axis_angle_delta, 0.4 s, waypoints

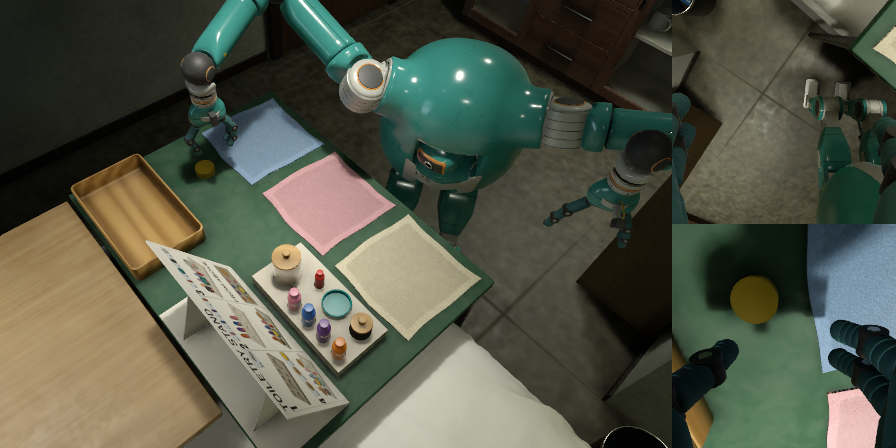R 239 -585 104, 0 0 -100, -76 65 0, 66, tips 0 -42 145, 12 41 146, -12 41 147. L 332 301 223, 0 0 -100, 0 -100 0, 126, tips 0 75 145, 12 -74 147, -12 -74 147. Base. Camera 1061 -86 1057, -57 -11 -81, -26 96 5

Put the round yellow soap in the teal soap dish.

right position: 0.0 0.0 0.0; gripper: 6.6; thumb: 0.0 0.0 0.0; index: 0.0 0.0 0.0; middle: 0.0 0.0 0.0
left position: -0.1 0.0 0.0; rotation: -0.19 -0.88 0.44 0.1
base: 0.4 0.1 -3.2
